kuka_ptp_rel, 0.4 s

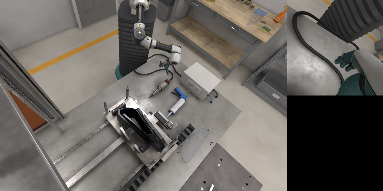R joints -3 69 86 94 -100 -130, 287 -540 141, 16 -7 -98, -57 81 -15, 96, tips 15 -9 124, 21 102 125, 4 102 125, -13 99 121, -16 27 77. Torso joints 439. Base. Camera 85 -1452 1182, 4 51 -86, 99 11 11

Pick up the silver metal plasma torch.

GRIP(95.7)
SET_little({little_x -0.1, little_y 1.0, little_z -4.2})
SET_base({forward -37.6, left -56.6, turn_left 4.11})
